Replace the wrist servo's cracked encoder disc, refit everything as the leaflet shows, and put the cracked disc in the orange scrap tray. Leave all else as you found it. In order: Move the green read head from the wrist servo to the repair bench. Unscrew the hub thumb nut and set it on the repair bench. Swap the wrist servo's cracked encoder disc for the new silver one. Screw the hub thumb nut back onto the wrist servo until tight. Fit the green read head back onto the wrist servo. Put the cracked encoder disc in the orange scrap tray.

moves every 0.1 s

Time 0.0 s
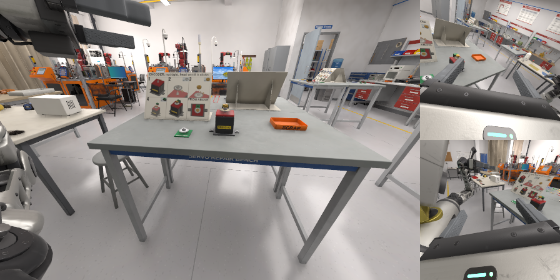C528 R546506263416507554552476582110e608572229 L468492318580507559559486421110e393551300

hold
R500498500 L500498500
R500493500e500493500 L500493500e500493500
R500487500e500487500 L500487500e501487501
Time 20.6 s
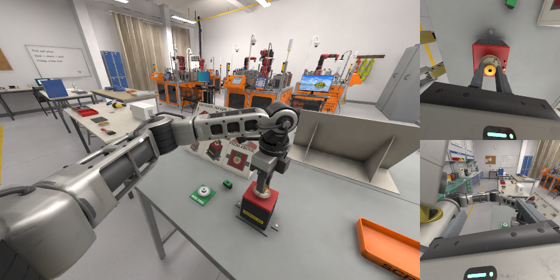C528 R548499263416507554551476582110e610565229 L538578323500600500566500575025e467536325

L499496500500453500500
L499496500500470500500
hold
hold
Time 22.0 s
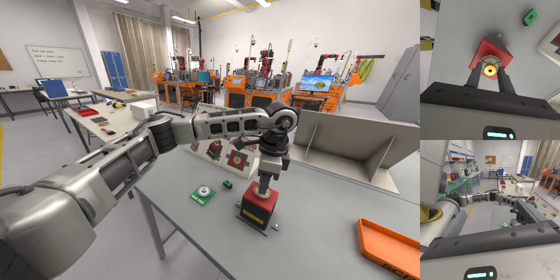C528 R548499263416507554551476582110e610565229 L538578323500600500537500593035e467535326

L500498500500530500500
L500497501500547500500
L500498500500554500500
L500500500500555500500
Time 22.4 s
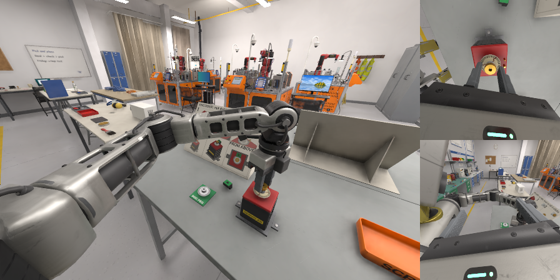C528 R548499263416507554551476582110e610565229 L538577323500600500587500549035e467534326

L500501500500555500500
L500501500500554500500
L500500500500555500500
L500500500500555500500
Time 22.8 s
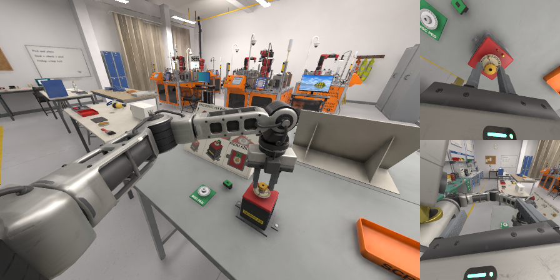C528 R548499263416507554551476582110e610565229 L538578324500600500596500471035e467534326

L500500500500555500500
L500500500500555500500
L500500500500555500500
L500500500500555500500
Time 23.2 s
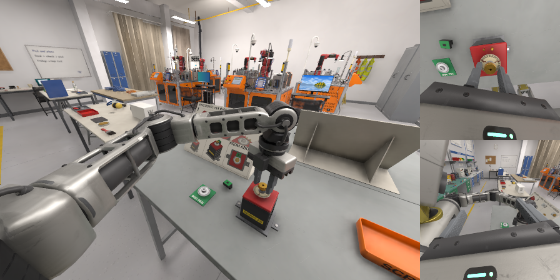C528 R548499263416507554551476582110e610565229 L538578323500600500545500410035e467534326

L500501500500555500500
L500501500500554500500
L500500500500554500500
L500500500500555500500
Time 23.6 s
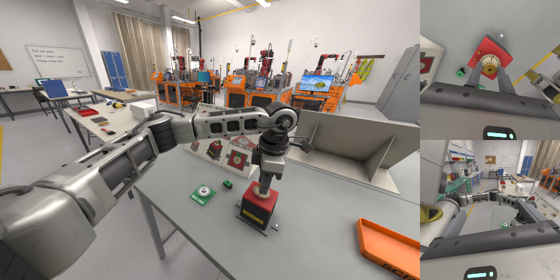C528 R548499263416507554551476582110e610565229 L538578323500600500476500403035e467534326

L500500500500555500500
L500501500500555500500
L500500500500555500500
L500500500500555500500
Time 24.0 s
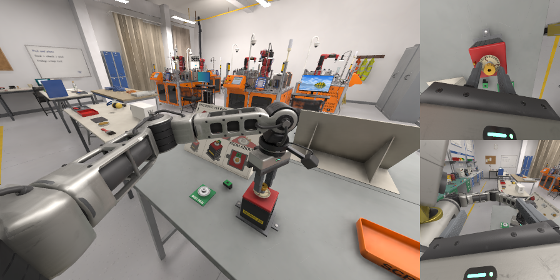C528 R548499263416507554551476582110e610565229 L538578323500600500408500460035e467534326

L500500500500555500500
L500501500500555500500
L500501500500555500500
L500500500500555500500
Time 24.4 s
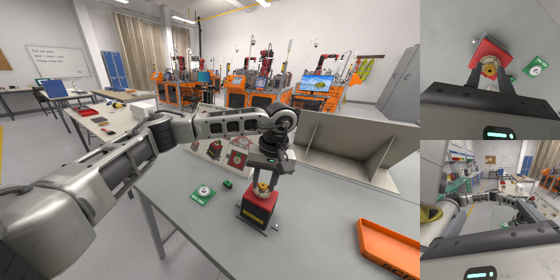C528 R548499263416507554551476582110e610565229 L538578323500600500405500530035e467534326

L500500500500554501500
L500500501500554501500
L500501500500555500500
L500500500500547500500
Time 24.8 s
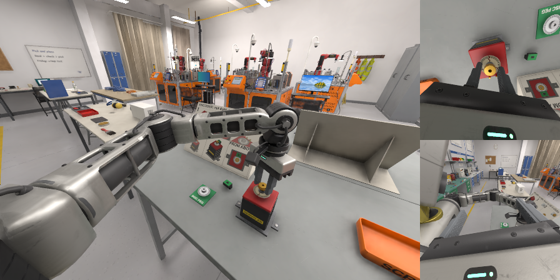C528 R548499263416507554551476582110e610565229 L538578323500600500464500593035e467534326

L500500500500526500500
hold
hold
L500500500500500500465
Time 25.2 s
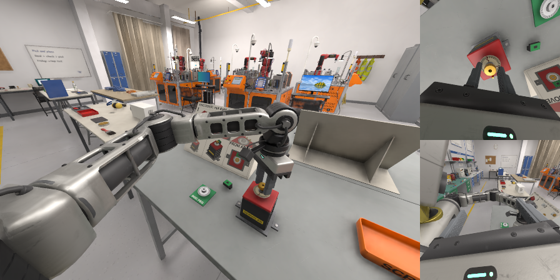C528 R548499263416507554551476582110e610565229 L538578324500600500477500597032e467534326

hold
hold
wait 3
L500500500500477500500
L500500500500455500500
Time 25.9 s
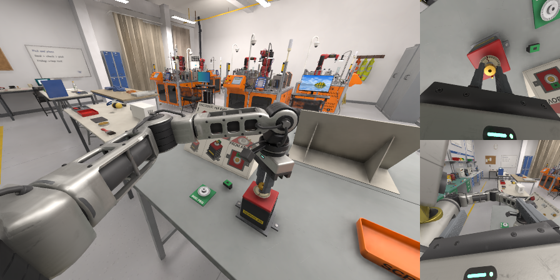C528 R548499263416507554551476582110e610565229 L538578324500600500465500594025e467534326

L500500500500446500500
L500500500500445500500
L500499500500445500500
L500499500500445500500
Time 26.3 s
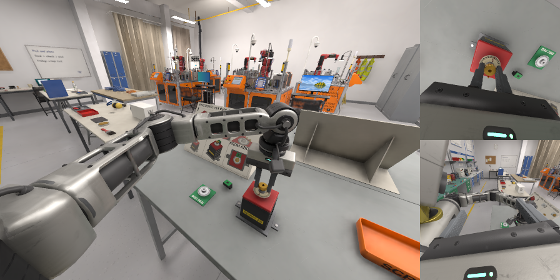C528 R548499263416507554551476582110e610565229 L538578324500600500408500540025e467534326

L500499500500445500500
L500499500500445500500
L500499500500445500500
L500499500500445500500
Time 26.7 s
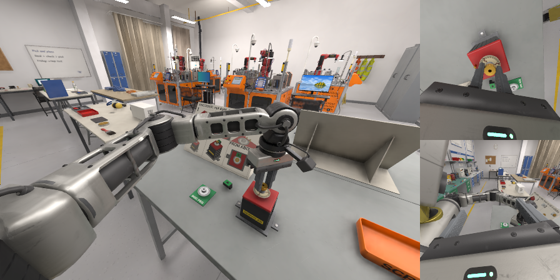C528 R548499263416507554551476582110e610565229 L538578323500600500404500471025e467535325

L499499500500445500500
L499499500500445500500
L499499500500445500500
L499498500500445500500
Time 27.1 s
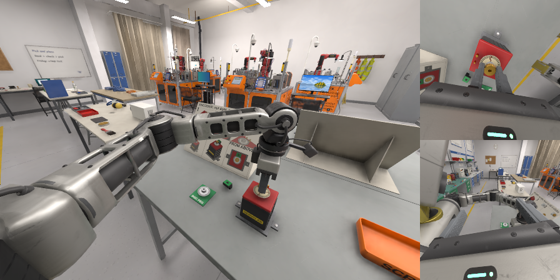C528 R548499263416507554551476582110e610565229 L538578324500600500465500406025e467535325

L499498500500445500500
L499498500500445500500
L499498500500445500500
L499498500500445500500
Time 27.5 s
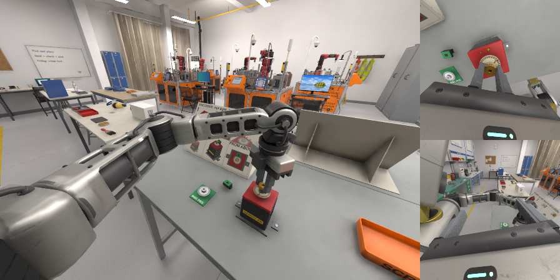C528 R548499263416507554551476582110e610565229 L538578324500600500544500410025e467535325

L499498500500445500500
L499498499500445500500
L499498499500445500500
L499497499500445500500
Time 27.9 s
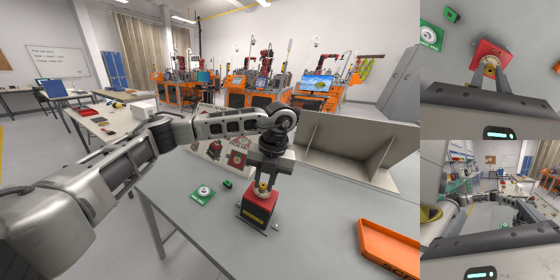C528 R548499263416507554551476582110e610565229 L538578324500600500595500470025e467535325

L499497499500446500500
L499497499500446500500
L500497499500445500500e500496501
L500497499500445500500
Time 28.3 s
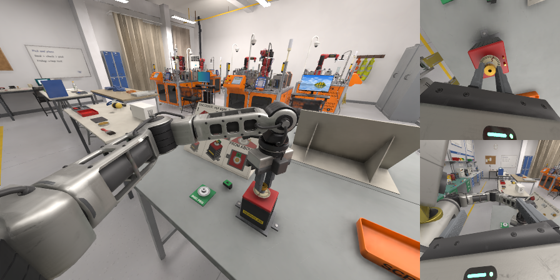C528 R547499263416507554551476582110e610565229 L538578324500600500587500549025e467535325

L500497499500445500500
L500497499500449500500
L500497499500468500500
L500497500500488500500
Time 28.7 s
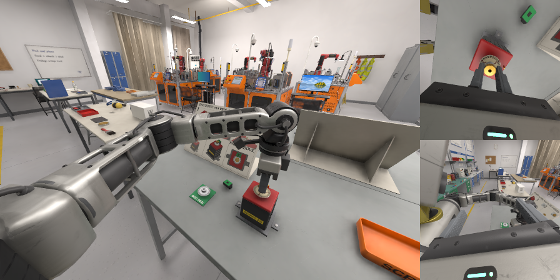C528 R548499263416507554551476582110e610565229 L538578324500600500538500593025e467535325

hold
hold
L500500500
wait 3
L500500500500500500510
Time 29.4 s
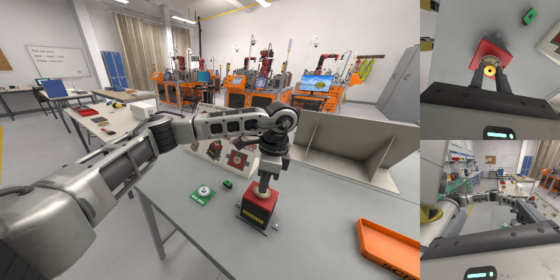C528 R548499263416507554551476582110e610565229 L538578324500600500536500593025e467535326

hold
hold
hold
L500500500500501500500
L500499499500518500500
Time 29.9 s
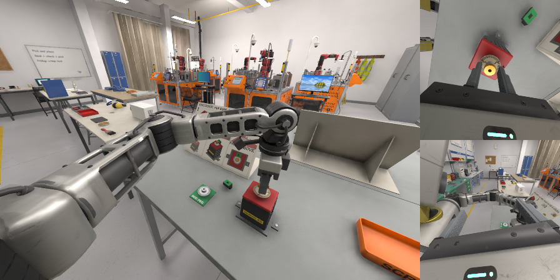C528 R548499263416507554551476582110e610565229 L538578324500600501539499592035e467535326

L500498499500540500500
L500498500500552500500
L500499501500554500500
L500500500500555500500
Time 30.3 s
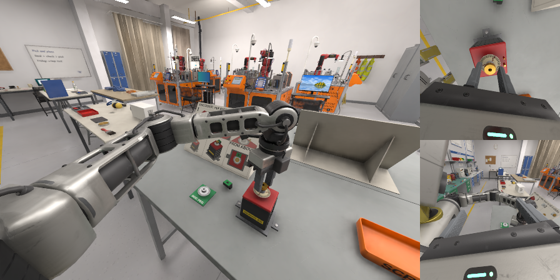C528 R548499263416507554551476582110e610565229 L538577324500600500591500541035e467534326

L500501500500555500500
L500500500500555500500
L500500500500555500500
L500500500500555500500
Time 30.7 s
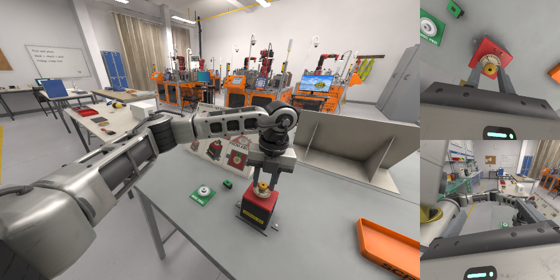C528 R548499263416507554551476582110e610565229 L538577324500600500592500461035e467534326

L500501500500555500500
L500501500500555500500
L500500500500555500500
L500500500500555500500
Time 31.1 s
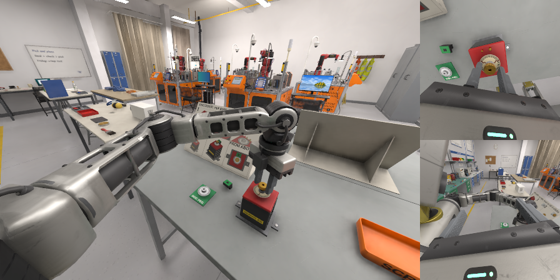C528 R548499263416507554551476582110e610565229 L538578324500600499535500406035e467534326

L500500500500554499500
L500500500500554499500
L500500500500555500500
L500501500500555500500
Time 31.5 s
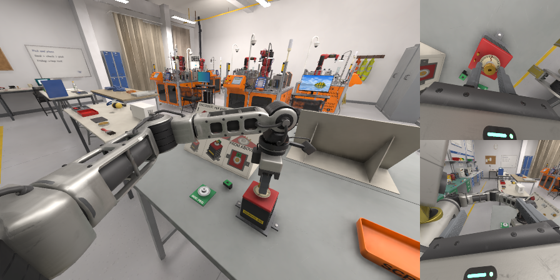C528 R548499263416507554551476582110e610565229 L538578323500600499456499410035e467534326

L500501500500555500500
L499500500500555500500
L500500500500555500500
L500500500500555500500
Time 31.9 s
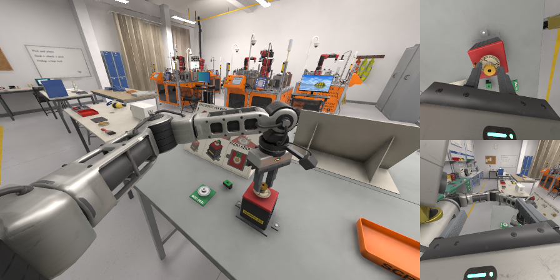C528 R548499263416507554551476582110e610565229 L538578323500600499405500470035e467534326

L500500500500555500500
L500500500500555500500
L500501500500555500500
L500501500500555500500
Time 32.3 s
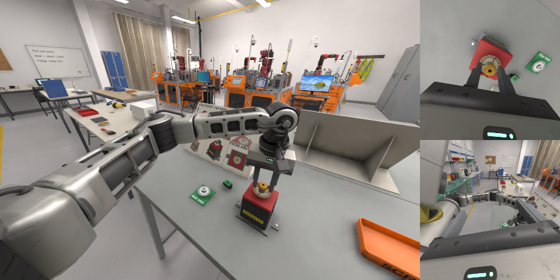C528 R548499263416507554551476582110e610565229 L538578323500600500413500549035e467534326

L500500500500554500500
L500500501500554500500
L500500500500553500500
L500500500500537500500
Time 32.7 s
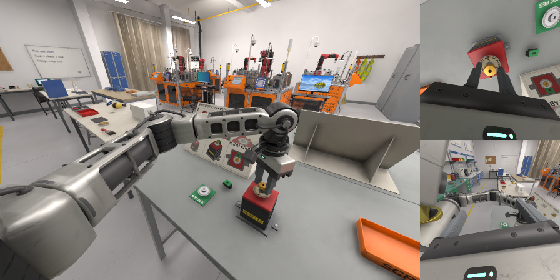C528 R548499263416507554551476582110e610565229 L538578323500600500471500596035e467534326

L500500500500516500500
hold
L500500500500500500465
hold
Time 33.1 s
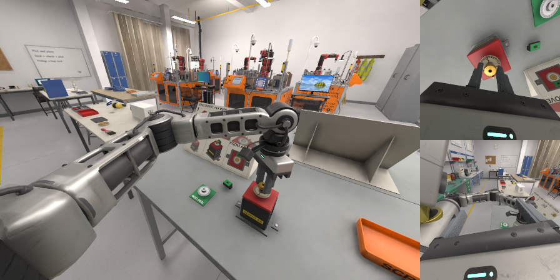C528 R548499263416507554551476582110e610565229 L538578324500600500478500598025e467534326

hold
hold
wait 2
L500500500500477500500
L500500500500454500500
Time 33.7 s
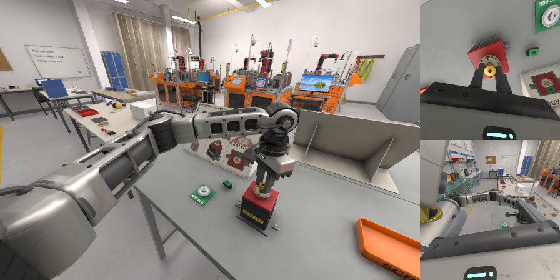C528 R548499263416507554551476582110e610565229 L538578324500600500456500590025e467534325

L500500500500446500500
L500500500500446500500
L500500500500445500500
L500500500500445500500
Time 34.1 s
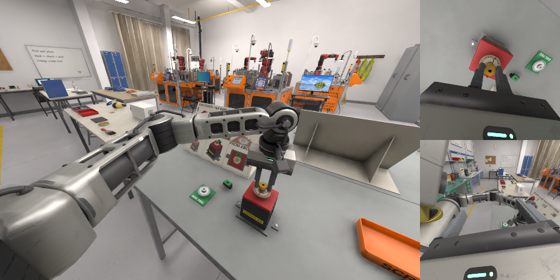C528 R548499263416507554551476582110e610565229 L538578324500600500405500531025e467534326

L500499500500445500500
L500499500500445500500
L500499500500445500500
L500499500500445500500
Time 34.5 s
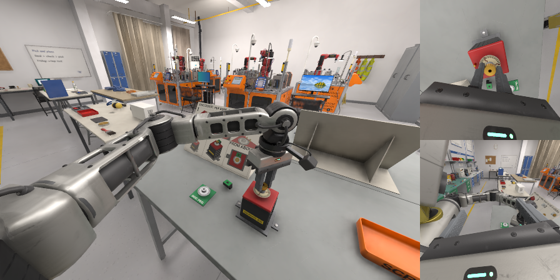C528 R548499263416507554551476582110e610565229 L538578324500600500412500452025e467535325

L500499500500445500500
L500499500500445500500
L500499500500445500500
L500499500500445500500
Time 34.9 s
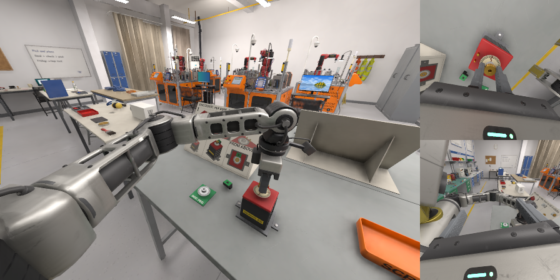C528 R548499263416507554551476582110e610565229 L538578324500600500474500403025e467535325

L499498500500445500500
L499498500500445500500
L500498500500445500500
L500498500500445500500
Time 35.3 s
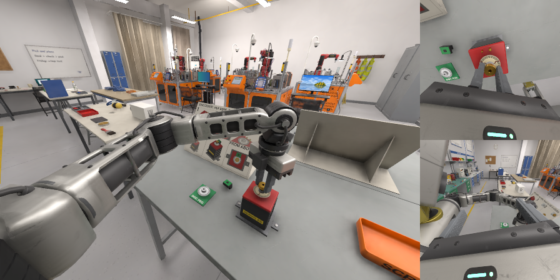C528 R547499263416507554551476582110e610565229 L538578324500600500553500415025e467535325

L500498500500445500500
L500498500500445500500
L500498500500445500500
L500498499500445500500e500496501
